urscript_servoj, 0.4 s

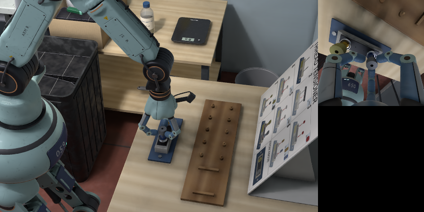R joints -1 19 116 -1 38 94, 420 6 66, 1 -1 -100, -4 -100 1, 28, tips 0 -22 132, 19 11 132, -18 12 132. Torso joints 292. Base. Camera 718 -1069 1182, -20 71 -67, 97 24 -4
servoj([-0.0178, 0.3268, 2.0317, -0.0165, 0.6593, 1.6435])
rq_move(206)
set_thumb([0.000, -0.022, 0.132])
set_index([0.019, 0.011, 0.132])
set_middle([-0.018, 0.012, 0.132])
set_torso([0.292])
set_base([0.000, 0.000, 0.0000])

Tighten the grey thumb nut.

servoj([-0.0149, 0.3274, 2.0303, -0.0139, 0.6621, 0.8013])
rq_move(205)
set_middle([-0.019, 0.012, 0.132])
